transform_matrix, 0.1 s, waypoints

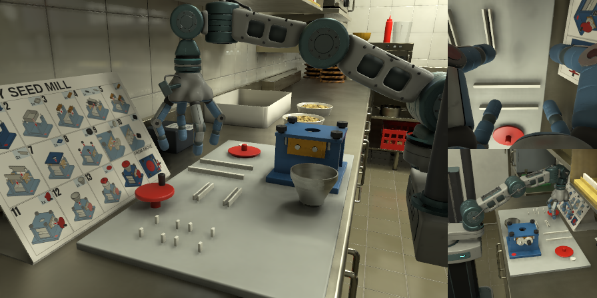R -36 676 969, 0 0 -100, 71 71 0, 98, tips 0 -58 158, 59 0 158, 0 58 157, -58 0 158. Base. Camera -739 294 1199, 88 37 -30, 39 -92 1
matrix: -0.705 0.709 0.005 -0.036 0.709 0.705 0.001 0.676 -0.003 0.004 -1.000 0.969; gripper: 0.098; thumb: 0.000 -0.058 0.158; index: 0.059 0.000 0.158; middle: 0.000 0.058 0.157; ring: -0.058 0.000 0.158
base: 0.000 0.000 0.000

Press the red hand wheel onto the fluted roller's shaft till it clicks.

matrix: -0.705 0.709 0.004 -0.037 0.709 0.705 0.001 0.676 -0.002 0.004 -1.000 0.969; thumb: 0.000 -0.059 0.157; middle: 0.000 0.058 0.158; ring: -0.059 0.000 0.158
base: -0.085 0.000 -0.005
